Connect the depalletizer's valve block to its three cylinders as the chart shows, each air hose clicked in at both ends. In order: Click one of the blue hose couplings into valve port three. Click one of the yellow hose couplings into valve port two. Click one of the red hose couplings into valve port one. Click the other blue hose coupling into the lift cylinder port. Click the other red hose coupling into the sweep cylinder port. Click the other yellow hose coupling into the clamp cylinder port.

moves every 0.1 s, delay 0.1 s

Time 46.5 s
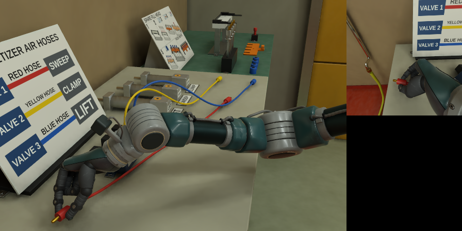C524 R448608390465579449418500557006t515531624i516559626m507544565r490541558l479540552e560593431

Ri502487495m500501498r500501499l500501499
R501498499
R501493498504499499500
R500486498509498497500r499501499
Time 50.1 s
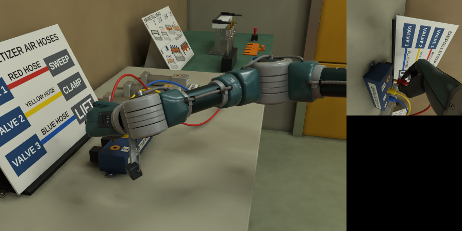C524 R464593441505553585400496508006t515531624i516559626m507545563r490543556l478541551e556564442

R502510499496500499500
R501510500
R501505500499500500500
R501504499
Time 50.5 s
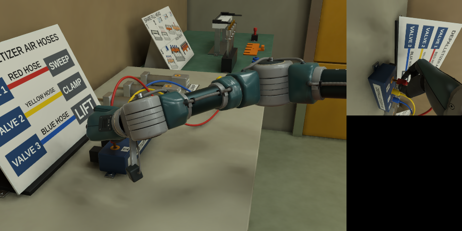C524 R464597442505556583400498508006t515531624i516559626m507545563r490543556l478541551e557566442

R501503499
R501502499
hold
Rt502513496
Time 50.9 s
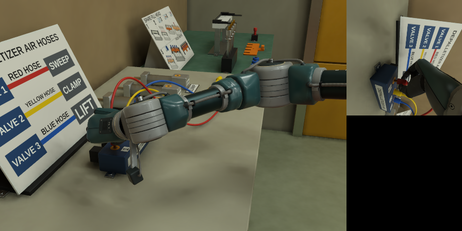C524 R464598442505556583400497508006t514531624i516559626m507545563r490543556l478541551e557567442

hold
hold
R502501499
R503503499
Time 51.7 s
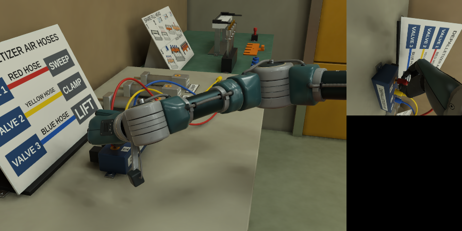C524 R464599441504556583400497508005t515533624i518560626m507545563r490543556l478541551e557567443

Rt504524491i504472487
Rt505527489i506470485
hold
hold
Rt503514496i503484495
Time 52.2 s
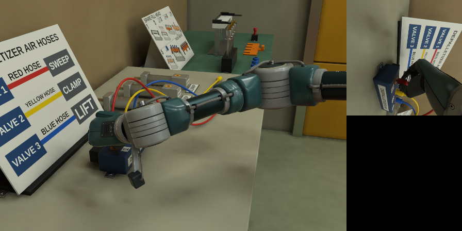C524 R464600441504556583400497508004t514533624i516559626m507545563r490543556l478541551e557568443

R502502499t500499500i500500501
Ri500501500
R502500500t501498500i500501499
R502498500t501498500i500501499
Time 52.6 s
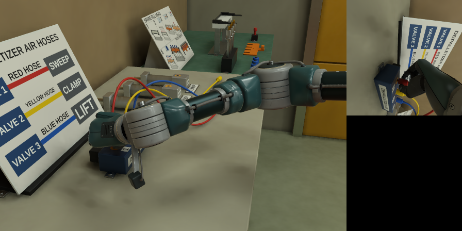C524 R465601442505556583400498508008t514531624i515562626m507545563r490543556l478541551e557568443

R502495499t501497500i500502499
R502490499t500492500i499509499m500498503r500500503l500499502
R503485499t500494500i499509499m500499504r500499504l501498505
R505484499t501496500i500505500m500499508r500498507l500499504
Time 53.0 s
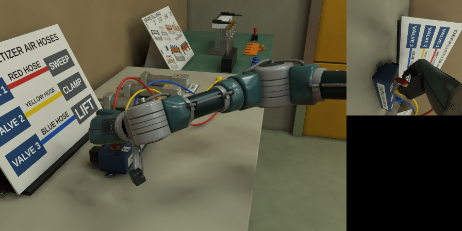C524 R465597442505556583400497508017t514525624i515569625m507544565r490542558l478540553e558566444

R507488499m500499507
R509493499m500500506r500501503l500500502
R510498499m500500502r500500502
R508503498m499500502r500500502
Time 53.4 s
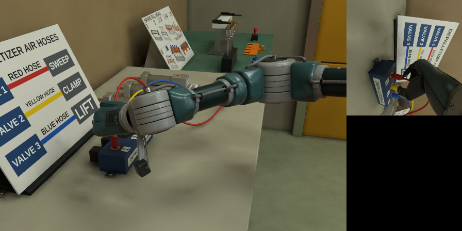C524 R468594442505556583400497508018t515524624i515571625m507543573r490541564l478540557e559565446

R505508498t500500501l500500502
R503510498i500498500m500500501r500499501
R503511499r500499501
R502513500l501500501
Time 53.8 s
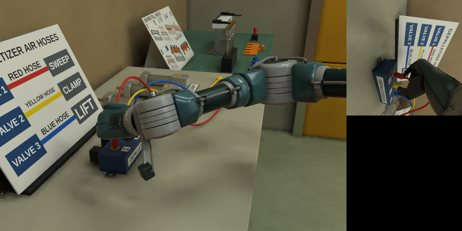C524 R469596441504556583400496508020t515524625i514574626m506543574r490540565l478540559e560567446

R501515501499500498500i502494500
R501516500i502492500l501499501
R502516499i502489499e499501499
R502516500i503488499e499502499
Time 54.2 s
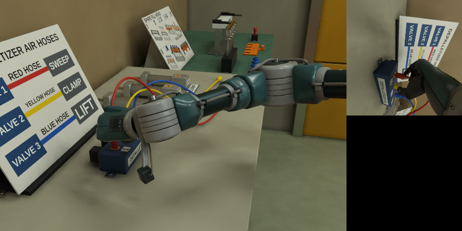C524 R469597441503556583400494508022t515524625i513577626m507543574r490540566l479539560e560567446

R502516500i503486499
R502516499i503485498
Ri504484498
R502507501i503485497
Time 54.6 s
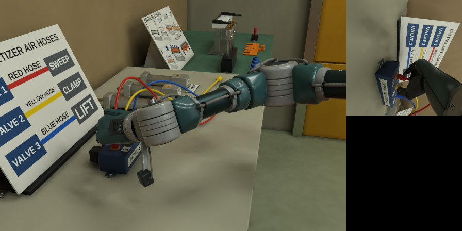C524 R468601441504556583400496507020t515524625i515573626m507543574r490540566l479539560e559568445

R505493500i503485497
R506493500i502486497
Ri501485497
hold
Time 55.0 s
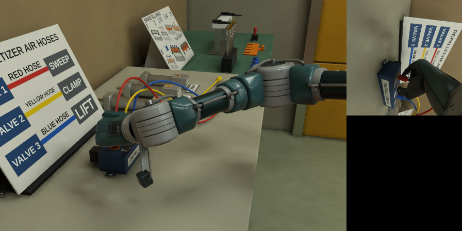C524 R468600441505557582400498507020t515524625i517573626m507543574r490540566l479539560e560567446

Ri500483496
R503496500
R498498500i500482496
R494498501
R494492501i501483496
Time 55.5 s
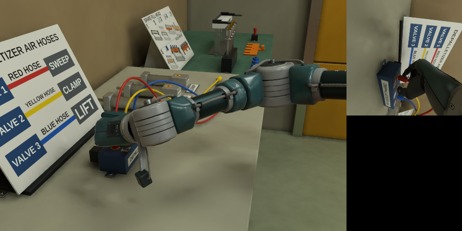C524 R467600441505557582400498507017t515524625i516568625m507543574r490540566l479539560e559567445

R498486501i501487496
R502485500
R505488499i500493497
R509492499i500494498
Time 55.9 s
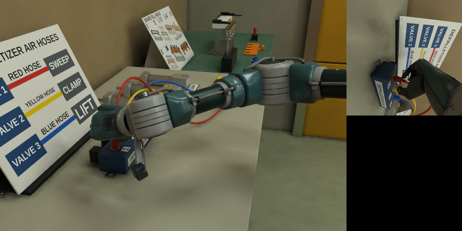C524 R466595442505557582400498508013t515524625i516561623m507543574r490540566l479539560e559566445

R511498499i500498499
R510501499i500497500
R508503500i500495499
R506507501i500494499
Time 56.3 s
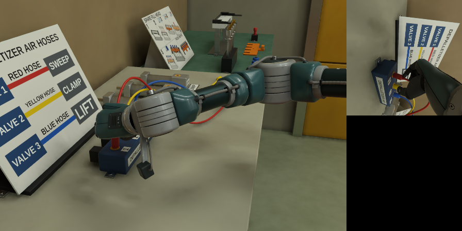C524 R469595441504557582400497507018t515524625i514570625m507543574r490540566l479539560e560566446

R505510502
R504512502
R503514502i502490499
R503516502
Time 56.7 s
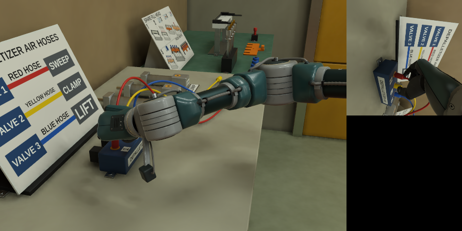C524 R469597441503556583400495507019t515524625i514573625m507543574r490540566l479539560e560567446

R503516502i502488498
R502515501
Ri502487498
R503515501i503487498
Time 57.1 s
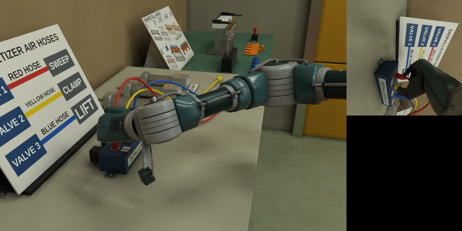C524 R469597441503556583400494507019t515524625i514572625m507543574r490540566l479539560e560568446

R503514501i503487498
R503511502i503486498e500499500
R504507502
R505507502
Ri503487498
